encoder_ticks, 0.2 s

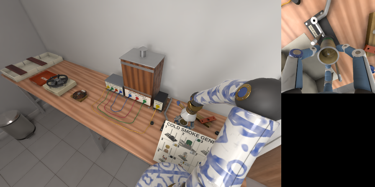R joints 37 29 27 117 -17 32 85, 474 -96 934, 10 4 -99, 9 -100 -3, 50, tips 0 -32 146, 29 16 146, -29 17 146. Torso joints 579. Base. Camera 22 156 1609, 73 4 -69, 6 -100 0
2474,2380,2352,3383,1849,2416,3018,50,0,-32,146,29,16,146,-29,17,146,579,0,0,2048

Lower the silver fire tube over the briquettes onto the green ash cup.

2474,2381,2352,3384,1849,2415,3018,55,0,-36,146,31,18,146,-32,18,146,579,0,0,2048
